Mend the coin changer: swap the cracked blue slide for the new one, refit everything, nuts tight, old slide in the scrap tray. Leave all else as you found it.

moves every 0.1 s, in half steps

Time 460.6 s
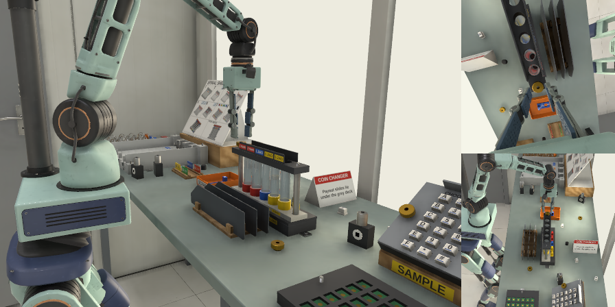C512 R509540516500600500420500441035e448441459

R500500500500386500500
R500500498500386500500
R500504500500394500500
R500520500500434500500
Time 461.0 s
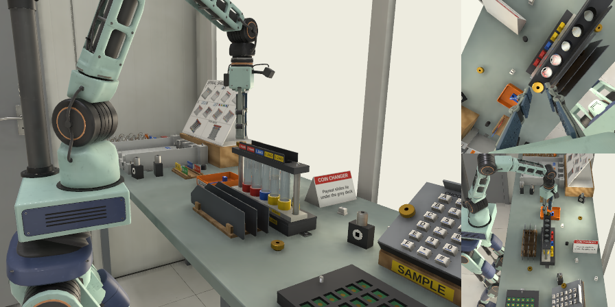C512 R509540516501600499492499400035e452443455

R500532500
R500524502
hold
hold
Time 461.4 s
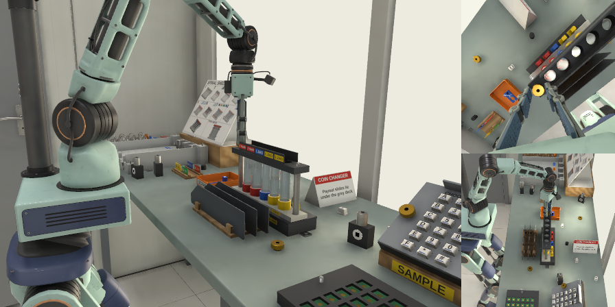C512 R509545516500600499501499400035e455444455

hold
R500500500502500500465
hold
R500500500500500500500
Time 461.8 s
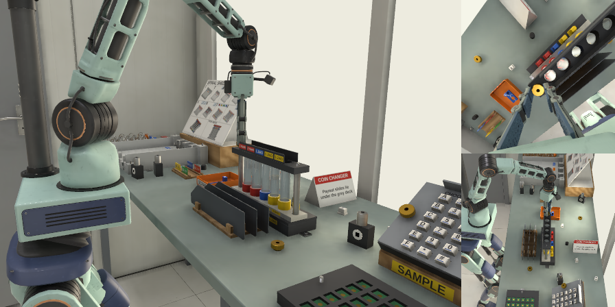C512 R509545516501600500501500400029e454444454

hold
hold
hold
R500500500500526500500
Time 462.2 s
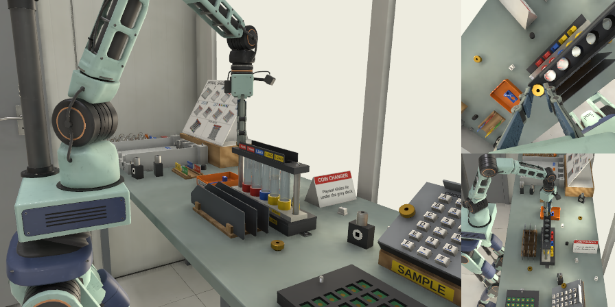C512 R509545516500600500499500400028e454444454

R500500500500572500500
R500500500500604500500
R500500500500612500500
R500500500500612500500
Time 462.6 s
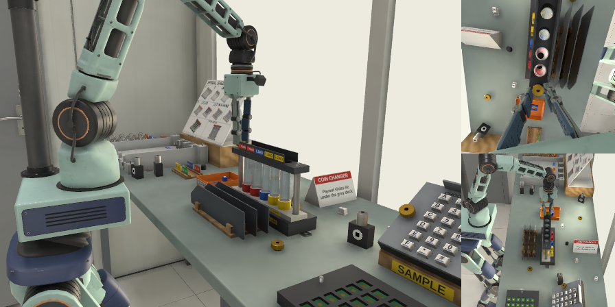C512 R509545516501600500430501428028e451442458

R500500500500614500500
R500500500500616500500
R500500500500614502500
R500500500500614502500
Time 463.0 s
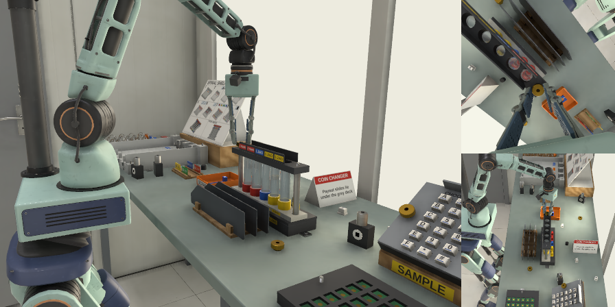C512 R509545516501600500400501509028e448441462

R500500500498614502500
R500500500500614502500
R500500498500612500500e498498504
R500500500500614500500
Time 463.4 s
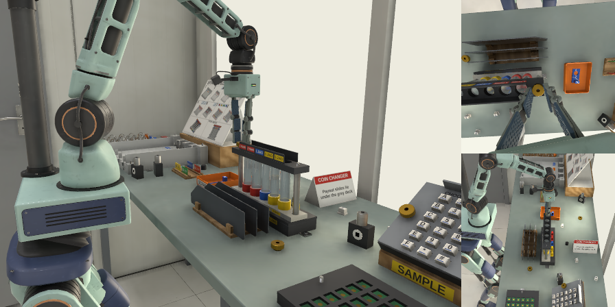C512 R509545516501600500442501581028e447441464

R500500500500614500500
R500500500500616500500
R500500498500614500500
R500500498500614500500
